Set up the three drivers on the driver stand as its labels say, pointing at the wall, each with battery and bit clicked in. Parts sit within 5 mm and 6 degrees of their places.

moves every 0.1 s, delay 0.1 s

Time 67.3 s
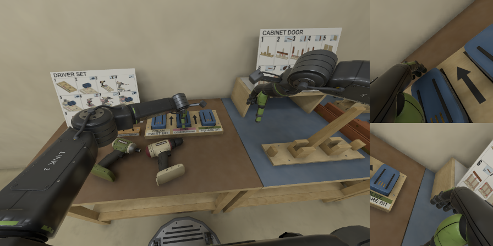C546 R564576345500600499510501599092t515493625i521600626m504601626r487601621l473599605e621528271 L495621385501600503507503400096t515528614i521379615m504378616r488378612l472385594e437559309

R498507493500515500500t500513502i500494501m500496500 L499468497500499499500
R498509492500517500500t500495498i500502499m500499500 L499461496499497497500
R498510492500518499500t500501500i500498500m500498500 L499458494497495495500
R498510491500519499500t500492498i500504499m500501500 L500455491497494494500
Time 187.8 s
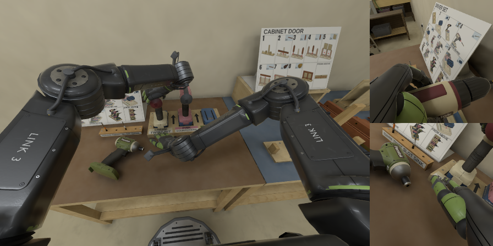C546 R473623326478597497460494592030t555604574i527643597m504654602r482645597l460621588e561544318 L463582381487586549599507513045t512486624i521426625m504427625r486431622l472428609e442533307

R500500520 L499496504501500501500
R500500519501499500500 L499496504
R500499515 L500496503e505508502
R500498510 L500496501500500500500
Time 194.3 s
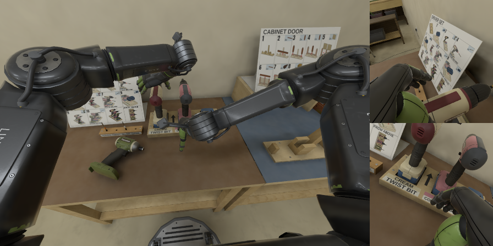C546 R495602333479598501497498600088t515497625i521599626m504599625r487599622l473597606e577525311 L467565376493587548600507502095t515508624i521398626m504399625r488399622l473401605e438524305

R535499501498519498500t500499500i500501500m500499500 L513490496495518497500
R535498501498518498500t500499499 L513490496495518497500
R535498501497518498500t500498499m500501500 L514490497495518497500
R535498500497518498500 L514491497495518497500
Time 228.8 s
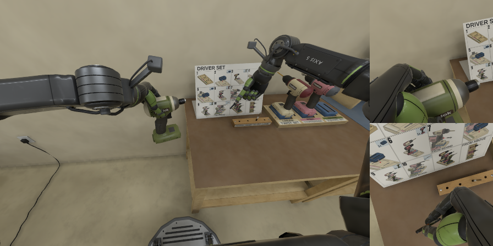C546 R555578367436568463543571556000t515539625i516554626m507544567r490541559l478541554e603532297 L477563338542588523529511405045t515486624i521425625m504427625r488429621l473417610e389530285

R476487487489507513500
R476486487489506513500
R476486486490506513500
R476487486490507513500
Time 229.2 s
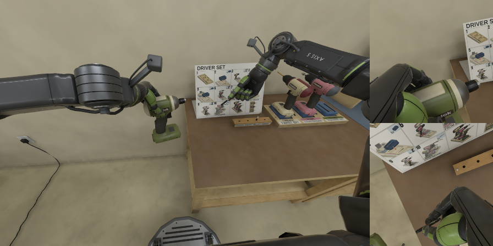C546 R544571361421548461533586540000t515539625i516554626m507544567r490541559l478541554e603532298 L477563338542588523529511405045t515486624i521425625m504427625r488429621l473417610e389530285

R476487486489507513500 Lt504453483m502515494r500506499l500501500
R476487486489506513500
R475487486490506513500
R475488486490506513500
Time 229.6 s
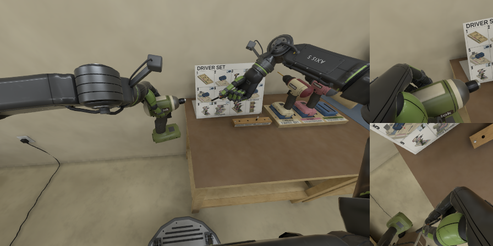C546 R533566356410526464519596523000t515539625i516554626m507544567r490541559l478541554e604534297 L477563338542588523529511405045t515486624i521425625m505427625r487429622l473418610e389530285

R473489485491506511500
R470492485493504508500e500501500
R470494487496502505500e497498502
R476497491
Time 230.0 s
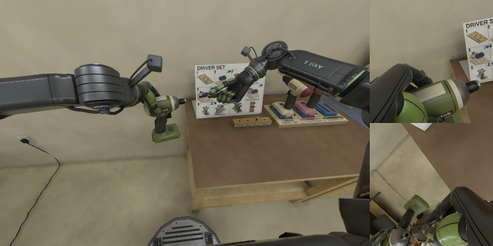C546 R519561350405508469505599509000t515539625i516554626m507544567r490541559l478541554e605536297 L477563338542588523529511405045t515486624i521425625m505427625r487429622l473418610e389530285

R485499494500500501500
hold
R499499498
hold
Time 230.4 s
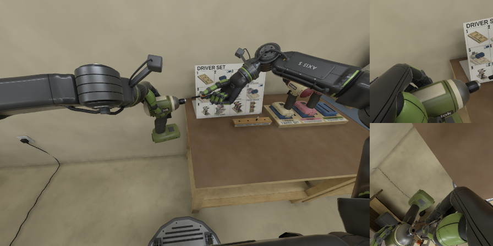C546 R515561349405507469504599509000t515539625i516554626m507544567r490541559l478541554e605536297 L477563338542588523529511405045t515486624i521425625m505427625r487429622l473418610e389530285

hold
B500499500
B500496500
B500492500
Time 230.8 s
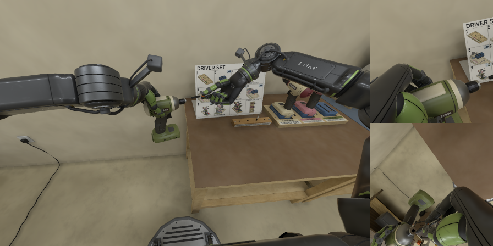C546 R515561349405507469504599509000t515539625i516554626m507544567r490541559l478541554e605536297 L477563338542588523529511405045t515486624i521425625m505427625r487429622l473418610e389530285

B500488500
B500484500
B500480500
B500476500
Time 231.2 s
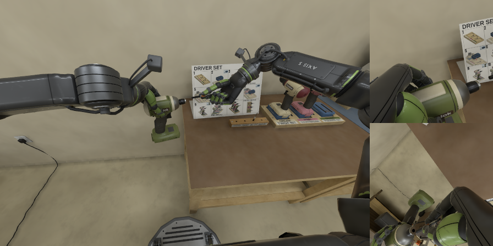C546 R515561349405507469505599509000t515539625i516554626m507544567r490541559l478541554e604536297 L477563338543588523529511405045t514486624i521425625m505427625r487429622l473418610e388530285

B501472500
B501468501
B500464501
B500461500
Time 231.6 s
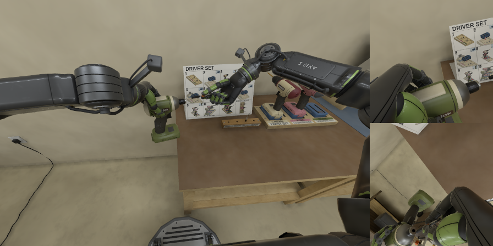C546 R515561349405507469505599509000t515539625i516554626m507544567r490541559l478541554e603536297 L477563338543587523529511405045t514486624i521425625m505427625r487429622l473418610e387530285

B500458500
B500455500
B501452501
B501448501
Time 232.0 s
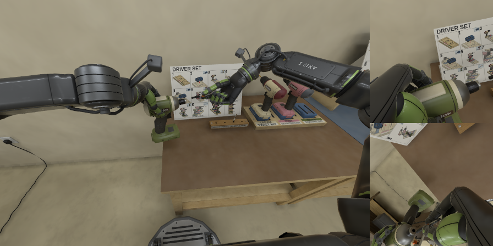C546 R515561349405507469504599509000t515539625i516554626m507544567r490541559l478541554e602536297 L477563338542588523529511405045t514486624i521425625m505427625r487429622l473418610e386530285

Lt506453483m500515495r501507498 B501445501
B500444500
B500442500
B500439500
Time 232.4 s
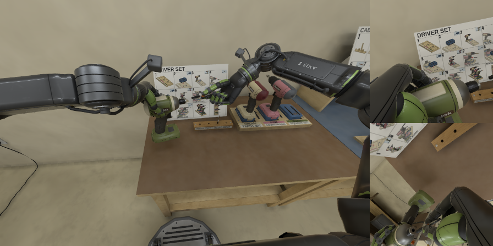C546 R515561349405507469504599509000t515539625i516554626m507544567r490541559l478541554e601536297 L477563338542588523529511405045t515486624i521425625m505427625r488429621l473418610e386530285

B501437501
B501436501
B501434500
B501433500
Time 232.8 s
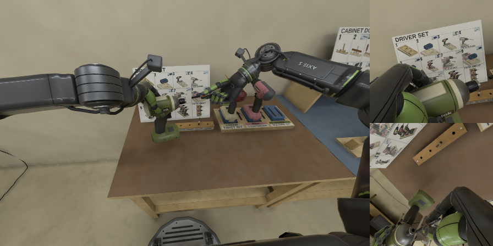C546 R515561349405507469504599509000t515539625i516554626m507544567r490541559l478541554e601536297 L477563338542588523529511405045t515486624i521425625m505427625r488430621l473418610e385530285

B501432501
B500431501
B500431500
B501431500
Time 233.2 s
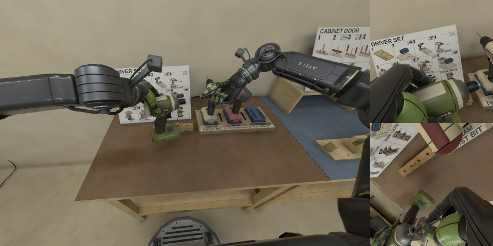C546 R515561349405507469504599509000t515539625i516554626m507544567r490541559l478541554e601536297 L477563338542588523529511405045t515486624i521425625m505427625r488430621l473418610e385530285

B501431501
B501432501
Rt502507498 B500433501
B500434501
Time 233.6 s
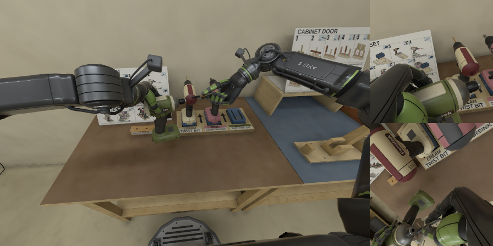C546 R515561349405507469504599509000t515539625i516554626m507544567r490541559l478541554e601536297 L477563338542588523529511405045t515486624i521425625m505427625r488430621l473418610e385530285

B501434500
B501435500
B501437500
B501439501
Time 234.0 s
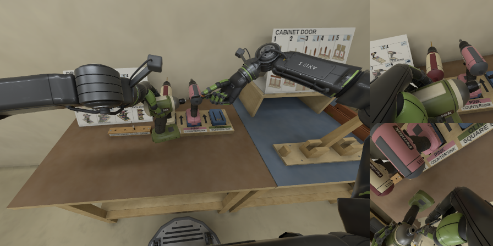C546 R515561349405507469504599509000t516539625i516554626m507544567r490541559l478541554e601536297 L477563338542588523529511405045t515486624i521425625m505427625r488430621l473418610e385530285

B501441501
B500443501
L498496498 B500446500
B500448500
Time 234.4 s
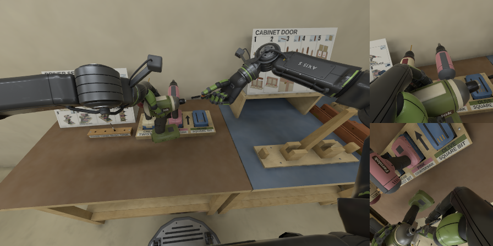C546 R515561349405507469504599509000t516539625i516554626m507544567r490541559l478541554e601536297 L477563338542588523529511405045t515486624i521425625m505427625r488430621l473418610e386530285

B500451500
B501454501
B501457501
B500461500
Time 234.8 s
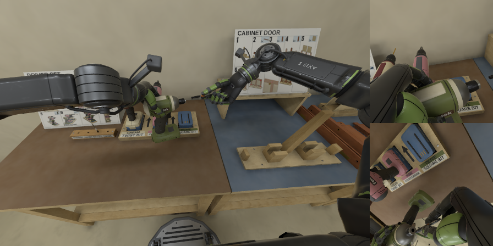C546 R515561349405507469504599509000t516539625i516554626m507544567r490541559l478541554e602536297 L476563338542588523529511405045t515486624i521425625m505427625r488430621l473418610e386530285

B500465500
B500468500
B500471501
B500475500
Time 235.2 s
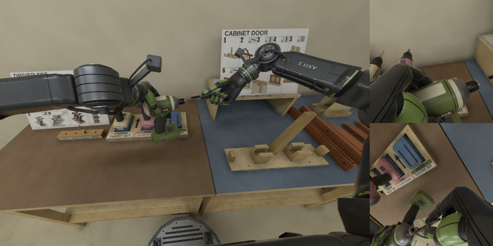C546 R515561349405507469504599509000t516539625i516554626m507544567r490541559l478541554e603536297 L476563338542588523529511405045t515486624i521425625m505427625r488430621l473418610e387530285

B501480500
B501484500
B500488500
B500492500
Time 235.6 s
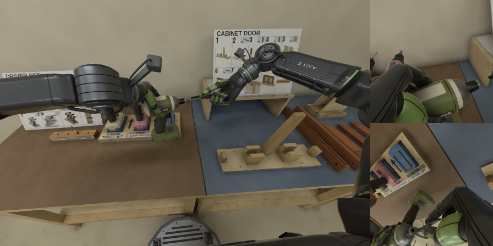C546 R515561349405507469504599509000t516539625i516554626m507544567r490541559l478541554e603536297 L476563338542588523529511405045t515486624i521425625m505427625r488430621l473418610e387530285

B500496500
hold
hold
hold
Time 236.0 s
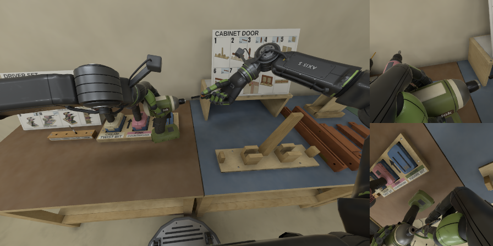C546 R515561349405507469504599509000t516539625i516554626m507544567r490541559l478541554e604536297 L476563338542588523529511405045t515486624i521425625m505427625r488430621l473418610e388530285

hold
hold
R498499497
R495500496500501499500
R491502496501502499500
